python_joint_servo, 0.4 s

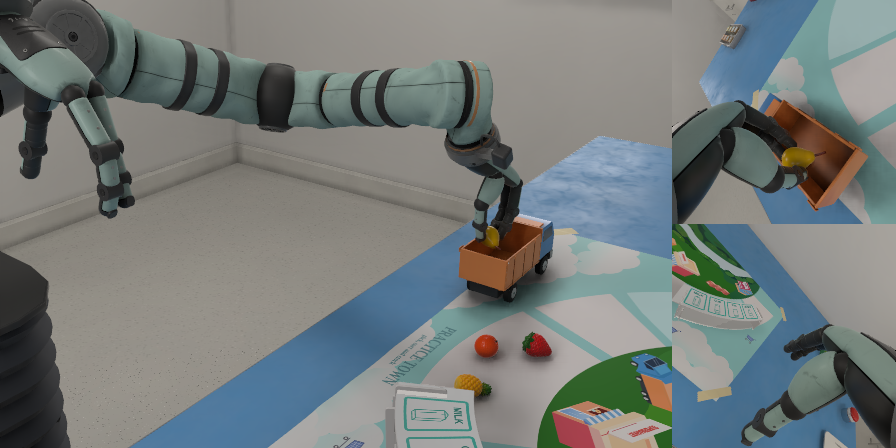R joints 145 45 -97 118 -114 86 -102, 433 15 301, 0 0 -100, 100 0 0, 81, tips 13 -10 103, 18 89 104, 3 90 105. L joints 30 68 -3 88 81 -123 123, 498 565 85, -5 -12 -99, -21 -97 13, 19, tips 13 -21 105, 18 -53 106, 3 -52 105. Torso joints 169. Camera 884 -281 486, -55 74 -40, 80 60 0
right.servo_j([2.538, 0.785, -1.699, 2.056, -1.991, 1.504, -1.782])
right.gripper.move(0.081)
right.move_thumb(0.013, -0.010, 0.103)
right.move_index(0.018, 0.089, 0.104)
right.move_middle(0.003, 0.090, 0.105)
left.servo_j([0.527, 1.189, -0.059, 1.532, 1.416, -2.154, 2.144])
left.gripper.move(0.019)
left.move_thumb(0.013, -0.021, 0.105)
left.move_index(0.018, -0.053, 0.106)
left.move_middle(0.003, -0.052, 0.105)
torso.move(0.169)

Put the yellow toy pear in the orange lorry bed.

left.servo_j([0.499, 1.149, -0.080, 1.511, 1.329, -2.067, 2.106])
left.gripper.move(0.004)
left.move_thumb(0.013, -0.028, 0.103)
left.move_index(0.018, -0.048, 0.105)
left.move_middle(0.003, -0.051, 0.105)
